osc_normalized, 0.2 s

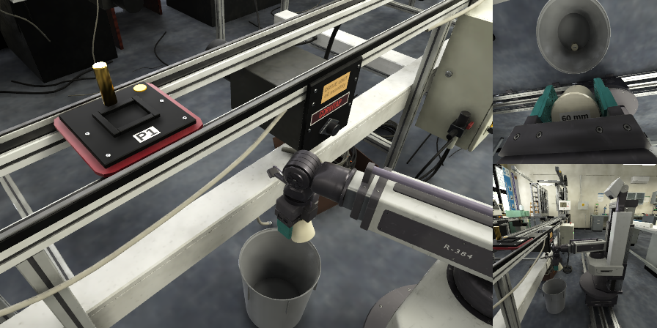R 442 118 482, -1 0 -100, 0 -100 0, 60. Camera 114 583 1206, 54 -49 -69, -68 -74 0

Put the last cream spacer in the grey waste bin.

[0.000, 0.000, -0.125, 0.000, 0.000, 0.000, -0.06]
